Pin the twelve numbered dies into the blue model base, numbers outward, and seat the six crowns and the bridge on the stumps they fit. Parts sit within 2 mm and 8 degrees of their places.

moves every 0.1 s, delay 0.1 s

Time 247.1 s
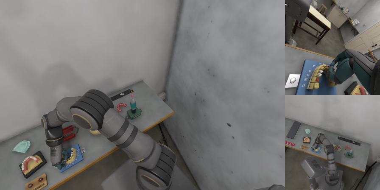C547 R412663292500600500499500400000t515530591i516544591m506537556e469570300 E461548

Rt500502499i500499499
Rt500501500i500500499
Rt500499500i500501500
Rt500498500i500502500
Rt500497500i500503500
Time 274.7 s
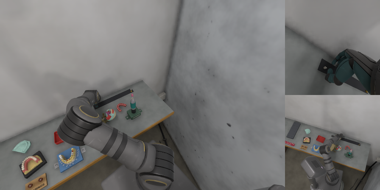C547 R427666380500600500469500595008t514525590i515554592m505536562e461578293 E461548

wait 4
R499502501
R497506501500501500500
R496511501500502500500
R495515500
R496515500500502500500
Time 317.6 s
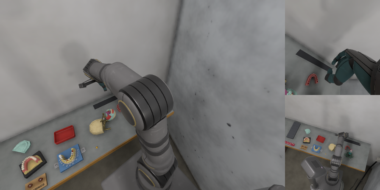C547 R453621375512599502466503594008t514524590i515554592m505536562e503549291 E461548

R530532561504451498500
R533541561504450499500
R534550560504450500500
R535558557503450501500
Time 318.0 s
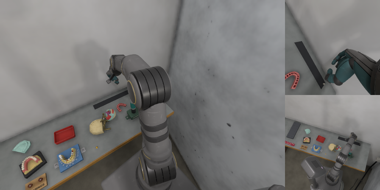C547 R462629393513598511424503565008t514524590i515554592m505536562e507554306 E461548

R535563554503453502500
R534567549504456502500
R531566543504462501500
R526560534503469501500
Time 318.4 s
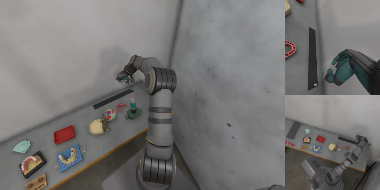C547 R473649412504598519401501515008t514524590i515554592m505536562e519579334 E461548

R520549524502477500500
R513535514502486500500
R508522507501492500500
R503511503501497500500
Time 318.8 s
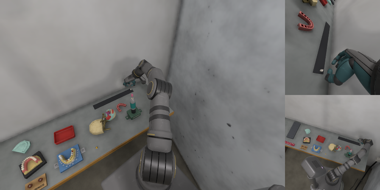C547 R478663420498598521400500491008t514524590i515554592m505536562e519595341 E461548

hold
hold
hold
hold
hold
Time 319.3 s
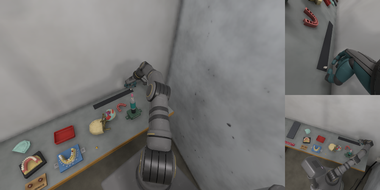C547 R479666421498598522401500488008t514524590i515554592m505536562e518599342 E461548

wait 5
R499499500
hold
hold
R499502499500499500500
R500505499500498500500
R499511498500497500500
R500515498500496500500
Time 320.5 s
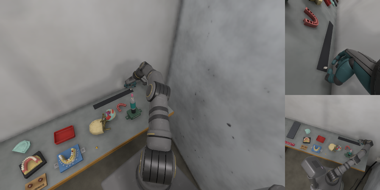C547 R479667420498598522401500487008t514524590i515554592m505536562e518599342 E461548

R499515498
R500512499
R500508500
hold
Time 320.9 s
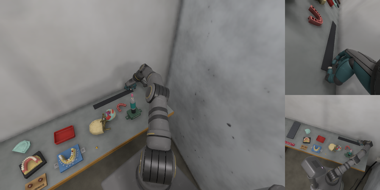C547 R479671420497598522401500484008t514524590i515554592m505536562e518603343 E461548

hold
hold
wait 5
Rt500505500i500495500
hold
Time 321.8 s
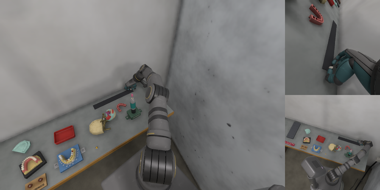C547 R479672420497598522401500484006t514525590i515553592m505536562e518603343 E461548

Ri501495500
Ri501495500
Ri501495500
Rt500502500i500495500
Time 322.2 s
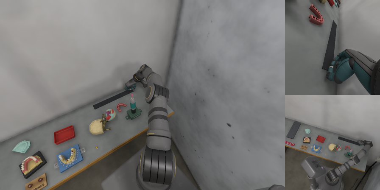C547 R479672420497598522401500484000t515529591i516547592m505536562e518603343 E461548

Rt500499500i500499500
Rt500502499i500498498m500500499
Rt501502498m500500497
Rt501504498i501496498
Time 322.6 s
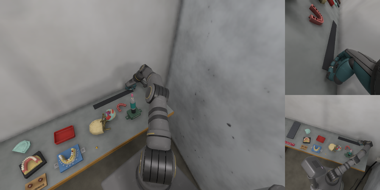C547 R479672420497598522401500484000t514529590i516545592m505536561e518603343 E461548

Rm500500497
Rt500503499m500500497
hold
Ri500498499
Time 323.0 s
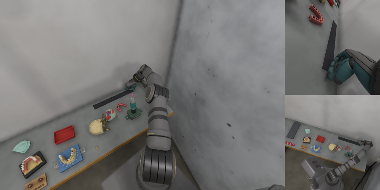C547 R479672420497598522401500484000t515529590i516544592m505536557e518603343 E461548

Rm500501499
R499499499
R498498499
R494496495m500500501
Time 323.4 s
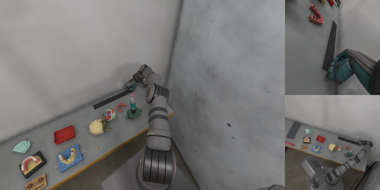C547 R479672420497598522401500484000t515529590i516545592m505537556e518603343 E461548

R489495490
R481494484
R475495478
R470496474
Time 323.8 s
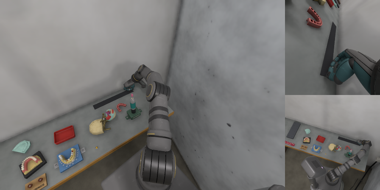C547 R475671417497598522401500484000t515529590i516545592m505537557e518599342 E461548

R467498471
R467500470
R467502471
R470503474
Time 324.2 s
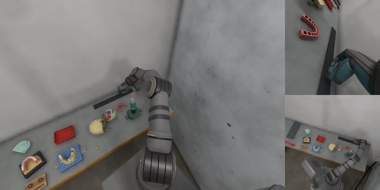C547 R466670408497597522401501484000t515529590i516545592m505537557e518590340 E461548

R475504479
R483504485
hold
R496502496
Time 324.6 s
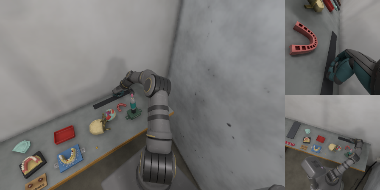C547 R458671402497598522401500484000t515529590i516545592m505537557e516586338 E461548

hold
hold
hold
R500500500
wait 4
R500500500
hold
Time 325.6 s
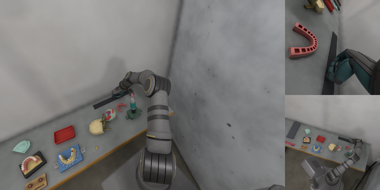C547 R458672401497598522401500484000t515529590i516545592m505537557e516586338 E461548

hold
hold
hold
Rt500501500i500499500
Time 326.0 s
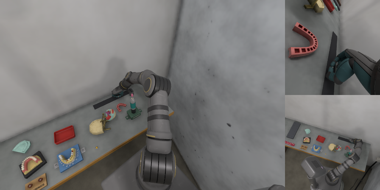C547 R458672401497598522401500484000t514529590i516545592m505537557e516586338 E461548

Rt501500500i500499500
Rt500499500i500501500
Rt500498500i500502500
Rt500498500i500503500
